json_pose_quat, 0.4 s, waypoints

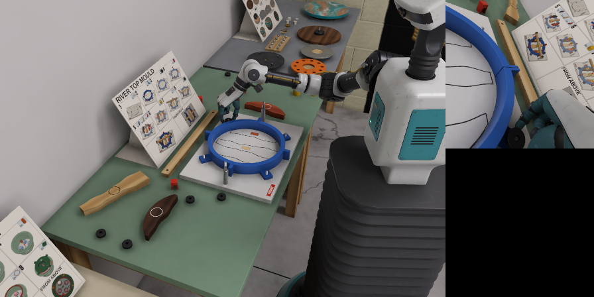R 482 -463 51, 0 0 -100, 91 42 0, 18, tips 14 24 125, 16 69 126, 6 45 70, -10 42 62, -21 41 56. Base. Camera 442 907 970, 4 -79 -61, -100 -4 -1
{"arm": {"position": [0.482, -0.463, 0.051], "rotation": [0.001, -0.538, -0.843, 0.001], "gripper": 0.018, "thumb": [0.014, 0.024, 0.125], "index": [0.016, 0.069, 0.126], "middle": [0.006, 0.045, 0.070], "ring": [-0.010, 0.042, 0.062], "little": [-0.021, 0.041, 0.056]}, "base": [0.000, 0.000, 0.000]}

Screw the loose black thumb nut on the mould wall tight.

{"arm": {"position": [0.482, -0.464, 0.051], "gripper": 0.004, "thumb": [-0.001, 0.034, 0.124], "index": [0.031, 0.059, 0.126], "middle": [0.006, 0.045, 0.069]}}
